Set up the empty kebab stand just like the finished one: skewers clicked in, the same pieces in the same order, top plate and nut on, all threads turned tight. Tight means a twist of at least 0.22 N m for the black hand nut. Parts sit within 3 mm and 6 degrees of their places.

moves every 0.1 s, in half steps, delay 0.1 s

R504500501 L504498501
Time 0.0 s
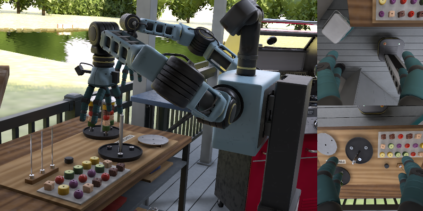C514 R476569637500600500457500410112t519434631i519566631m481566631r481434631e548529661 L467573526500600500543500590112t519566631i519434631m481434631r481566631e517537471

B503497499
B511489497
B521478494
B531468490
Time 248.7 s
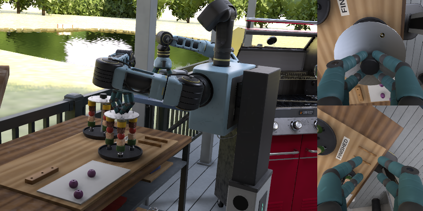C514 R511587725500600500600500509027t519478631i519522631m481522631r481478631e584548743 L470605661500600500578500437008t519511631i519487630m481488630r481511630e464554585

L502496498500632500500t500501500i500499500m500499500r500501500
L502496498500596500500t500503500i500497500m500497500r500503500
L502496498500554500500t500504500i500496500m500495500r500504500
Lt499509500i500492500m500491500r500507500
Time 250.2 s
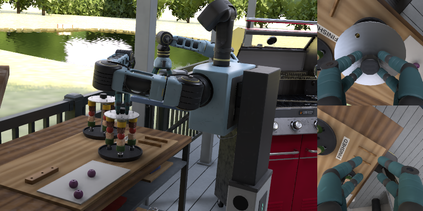C514 R511587725500600500600500509027t519478631i519522631m481522631r481478631e584548743 L470605661500600500517500401027t519521631i519478631m481478631r481521631e463556585

L503498496500454500500
L503498496500406500500e502490502
L501498496500368500500
L500498498500354500500
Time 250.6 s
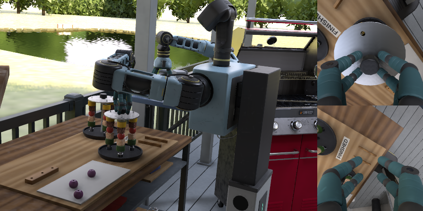C514 R511587725500600500600500509027t519478631i519522631m481522631r481478631e584548743 L470605661500600500545500411027t519521631i519478631m481478631r481521631e463556585

L500498498500350500500
L502498498500348500500
L502498498502348500500e502486498
L500498498502348502500
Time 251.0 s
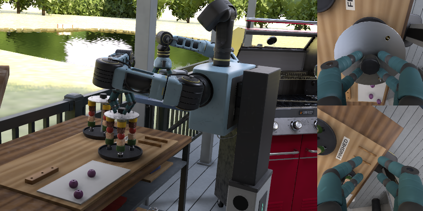C514 R511587725500600500600500509027t519478631i519522631m481522631r481478631e584548743 L470605661500600499597500474027t519521631i519478631m481478631r481521631e464554585

L501498496500350502500
L501500496500350500500
L502498498500350500500
L502500498500348500500
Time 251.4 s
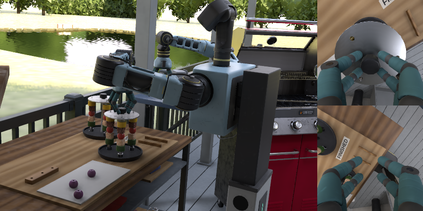C514 R511587725500600500600500509027t519478631i519522631m481522631r481478631e584548743 L470605661500600500583500555027t519521631i519478631m481478631r481521631e464552584

L502500498500348500500e504482501
L501500496500348500500
L501498496500350500500
L501498496500350500500
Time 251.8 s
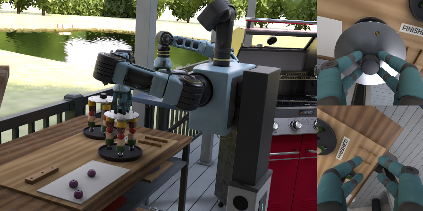C514 R511587725500600500600500509027t519478631i519522631m481522631r481478631e584548743 L470605661500600500513500599027t519521631i519478631m481478631r481521631e464549584

L500498498500350502500
L502498498500348502500
L502498498500348500500
L502500498500348500500e506482501
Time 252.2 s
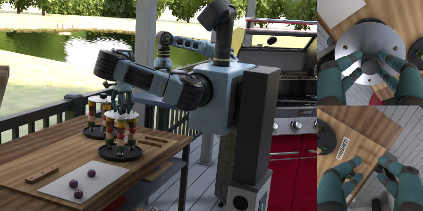C514 R511587725500600500600500509027t519478631i519522631m481522631r481478631e584548743 L470605661500600500434500575027t519521631i519478631m481478631r481521631e465547584

L501500496500350500500
L501498496500350500500t500495500i500504500m500504500r500496500
L501498496500350500500
L502498498500348500500t500495500i500504500m500504500r500496500e509476505
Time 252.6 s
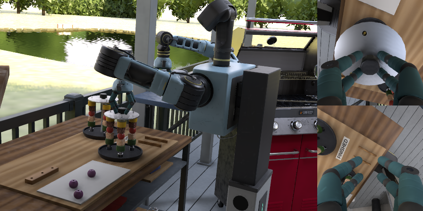C514 R511587725500600500600500509027t519478631i519522631m481522631r481478631e584548743 L470605661500600500400500500023t519519631i519480631m481480631r481520631e466544584

L502500498500348500500t500495500i500504500m500504500r500496500
L500498498500356500500t500495500i500504500m500504500r500496500
L500498498500396500500t499500500i500504500m500501500r500496500
Lt500501500i500504500m500499500r500501500
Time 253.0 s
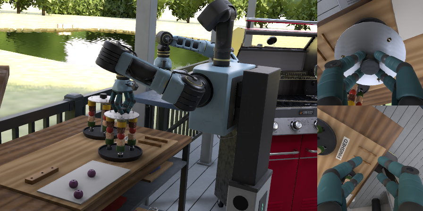C514 R511587725500600500600500509027t519478631i519522631m481522631r481478631e584548743 L470605661500600500433500426014t519514631i519484631m481483631r481516631e467540585

Li500505500
Li500505500
Li500506500
L501500496i500507499
L501500496502522500500i500508499
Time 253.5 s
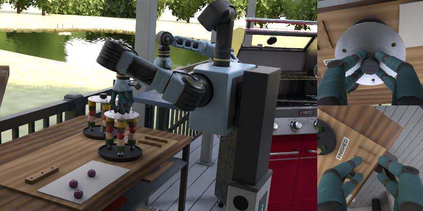C514 R511587725500600500600500509027t519478631i519522631m481522631r481478631e584548743 L470605661500600500445500416014t519516631i519486632m481482631r481517631e468539585

L501500496502564500500i500508499
L499500496500604500500i500509499
L499500496500630500500t500492497i500513494m500510496r500489496
L498500498500638500500t500486494i500522488m500520492r500479492
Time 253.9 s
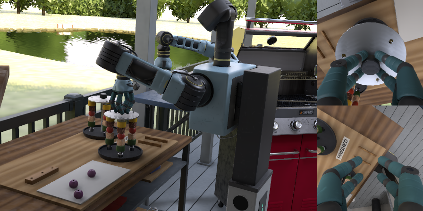C514 R511587725500600500600500509027t519478631i519522631m481522631r481478631e584548743 L470605661500600500425500434011t519516631i519489633m481482631r481518631e467541584

L498500498500640500500t500482491i500529481m500526487r500473487
L498498498500640500500m500524488
L498498500500640500500t499489495i500526484e496514501
L498498500500642500500
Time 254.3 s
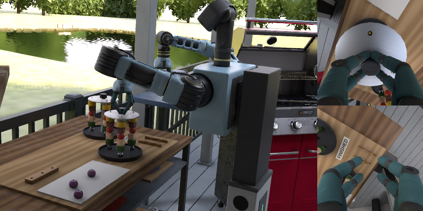C514 R511587725500600500600500509027t519478631i519522631m481522631r481478631e584548743 L470605661501600500400501506000t520508628i519492631m481487629r481514630e466545584

L500496500502642500500m500522489
L500496500502642500500
L502498500502640502500
L502498500500640502500
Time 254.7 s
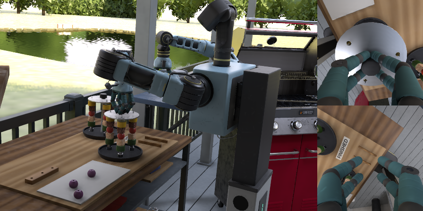C514 R511587725500600500600500509027t519478631i519522631m481522631r481478631e584548743 L470605660501600500434501575000t520508628i519492631m481487629r481514630e465547584

L502496500500640502500
L502496500500642500500e499506504
L504496499502642500500
L504496499502640500500
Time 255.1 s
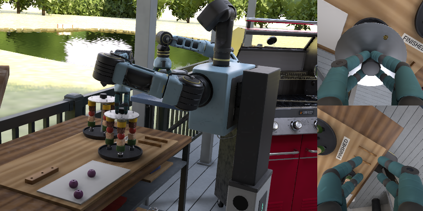C514 R510587725500600500600500509027t519478631i519522631m481522631r481478631e584548743 L470605661500600499507501600000t520508628i519492631m481487629r481514630e464550585

L504496499502640500500
L505496497502640500500
L505496497502640500500
L505498497502640500500
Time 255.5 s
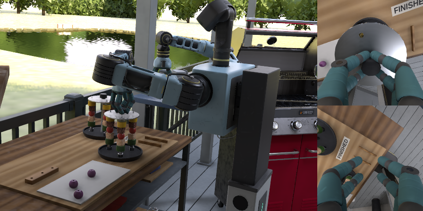C514 R510587725500600500600500509027t519478631i519522631m481522631r481478631e584548743 L469605661500600499576500566000t520508628i519492631m481487629r481515630e464551585

L505498495500640500500
L505496495500640500500
L505496495500642500500e500504502
L503496494500642500500
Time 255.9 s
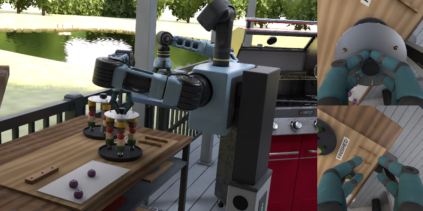C514 R511588725500600500600500509027t519478631i519522631m481522631r481478631e584548743 L470605661500600499600500493000t520508628i519492631m481487629r481514630e464554585

L503496492502640498500
L503496492500640498500t499492495i500522486m500520490r500478489
L501498492500640498500t499500499i500509494m500509496r500489495
L501498492500616500500t499510502i500492499m500496501r500502500
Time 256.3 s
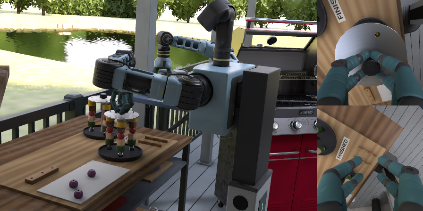C514 R511588725500600500600500509027t519478631i519522631m481522631r481478631e584548743 L470605661500600500565500424000t520508628i519492631m481487629r481514630e463555585

L499496494500574500500t499513503i500487500m500492502r500507501
L499496494t499514503i500486500m500492501r500507501
Lt499509502i500488500m500493501r500506501
Lt500502500i500496500m500497500r500503500
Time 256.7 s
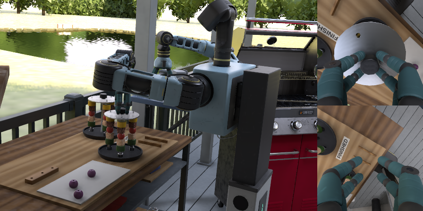C514 R511587725500600500600500509027t519478631i519522631m481522631r481478631e584548743 L470605661500600500519500402023t519520631i519481631m481481631r481520631e463556584

L502500498t500499500r500501500
L502500498500492500500i500502500m500501500
L503500496500454500500r500499500
L501500496500408500500
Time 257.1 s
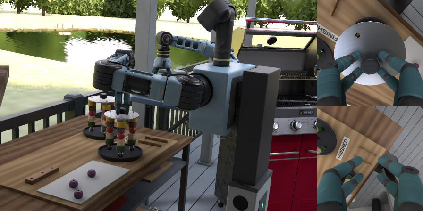C514 R511587725500600500600500509027t519478631i519522631m481522631r481478631e584548743 L470605661500600500519500402029t519522631i519477631m481478631r481522631e463556585

L501498496502372500500e502486500
L500498498502356500500
L500498498500350500500
L502500498500350500500
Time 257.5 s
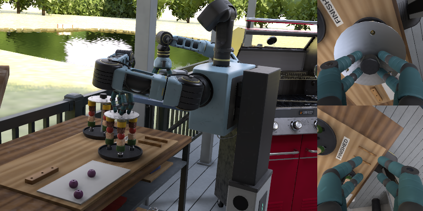C514 R511587725500600500600500509027t519478631i519522631m481522631r481478631e584548743 L470605661500600500570500429028t519522631i519478631m481478631r481521631e463554584

L502498498500348500500
L500498498500348502500
L501498496500348500500
L501500496500350500500e502488498
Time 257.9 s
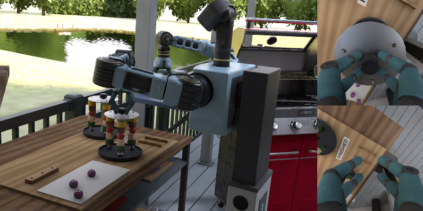C514 R511587725500600500600500509027t519478631i519522631m481522631r481478631e584548743 L470605661500600500600500506028t519522631i519478631m481478631r481521631e464553585

L503500496500350500500
L502498498500350502500
L502498498500350502500
L500498498500350500500
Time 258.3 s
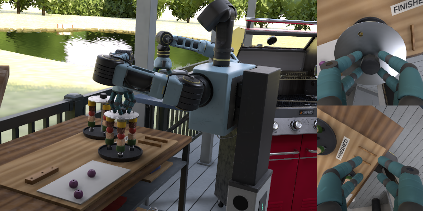C514 R511587725500600500600500509027t519478631i519522631m481522631r481478631e584548743 L470605661500600499561500579028t519522631i519478631m481478631r481521631e464551584

L501500496500348500500e504484501
L501500496500348500500
L503500496500348500500
L502498498500350500500
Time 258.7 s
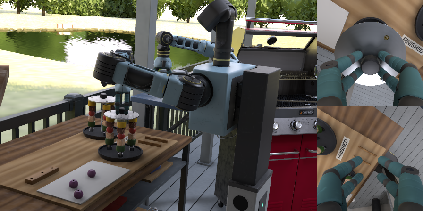C514 R511587725500600500600500509027t519478631i519522631m481522631r481478631e584548743 L470605661500600500481500598028t519522631i519478631m481478631r481521631e465549584

L502498498500350500500
L500498498500350500500
L500498498500350500500e506480501
L502498498500350500500t500494500i500504500m500505500r500495500
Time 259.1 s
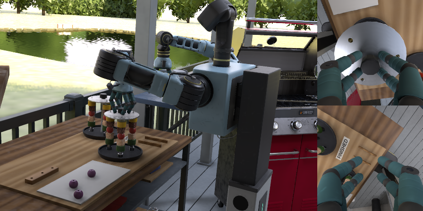C514 R511587725500600500600500509027t519478631i519522631m481522631r481478631e584548743 L470605661501600500414500550028t519522631i519478631m481478631r481521631e465546584

L503500496500348500500
L503500496500348500500t500494500i500504500m500505500r500495500
L501500496500348500500t500494500i500504500m500505500r500495500
L500498498500358500500t500499500i500504501m500505500r500495500e509476505
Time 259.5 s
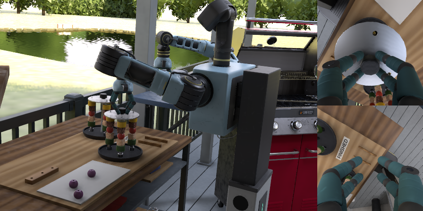C514 R511587725500600500600500509027t519478631i519522631m481522631r481478631e584548743 L470605661500600500405500468019t519516631i519482631m481483631r481517631e466543584

L500498498500396500500i500504501m500500499r500501500
L503498496500442500500t500495498i500505498m500506498r500494498
Lt500487495i500515493m500516493r500484493
Lt500483492i500522489m500523489r500477489
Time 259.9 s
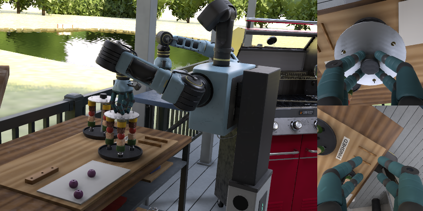C514 R511587725500600500600500509027t519478631i519522631m481522631r481478631e584548743 L470605661500600500443500418015t519515631i519484632m481484631r481515631e468540585

hold
Lt499487494m500521490
Lt499490496i500516493m500516493r500484493
hold
L503494496
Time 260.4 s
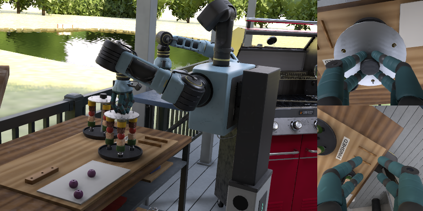C514 R511587725500600500600500509027t519478631i519522631m481522631r481478631e584548743 L470605661500600500445500416007t520510630i519487630m481488630r481511630e468540584

Lt499489496i500517492m500517492r500483492
hold
Lt499488494i500520490m500520490r500480490
Lt499486493i500522489m500523488r500478488
Lt499485492i500523487m500524487r500477487
Li500524487r500477487
L503494496500524500500i500524488
L503494496500568500500
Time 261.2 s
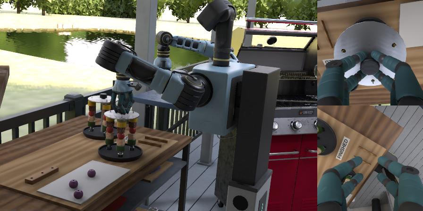C514 R511587725500600500600500509027t519478631i519522631m481522631r481478631e584548743 L470605661500600500445500416006t520509629i519487630m481489630r481511630e468540584

L503494496500608500500
L503494494500634500500
L503494494500642500500
L503494494500644500500
